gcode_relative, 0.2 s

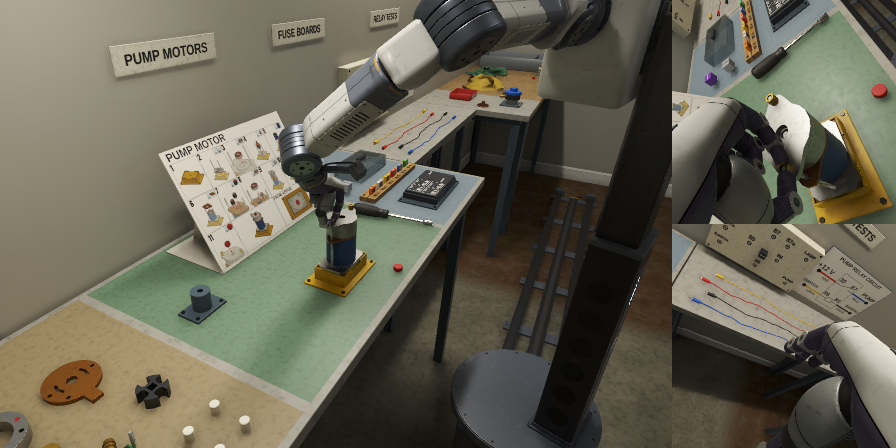R 305 -469 496, 0 0 -100, 100 0 0, 96, tips 15 -12 123, 21 106 124, 4 106 125, -13 107 122, -28 104 102. L 324 559 146, 1 0 -100, -37 93 0, 0, tips 18 -35 106, 19 -55 108, 7 -45 63, -10 -42 56, -22 -42 51. Camera -264 1165 608, 60 -64 -48, -73 -69 0

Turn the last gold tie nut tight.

T2 G91 G1 X-0.6 Y-0.5 Z-0.1 A0.1 B0.0 C-16.9 S0.0
